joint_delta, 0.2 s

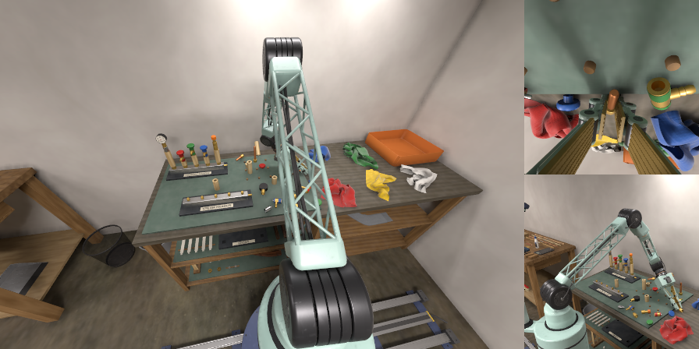R joints 40 57 98 -60 56 -30, 454 -677 28, -57 -45 -69, 62 -78 0, 13. Torso joints 149. Base. Head -45 41. Camera 39 150 766, 53 -53 -66, -71 -70 0

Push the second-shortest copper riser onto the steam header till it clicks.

R500493502504502494487 B500500500
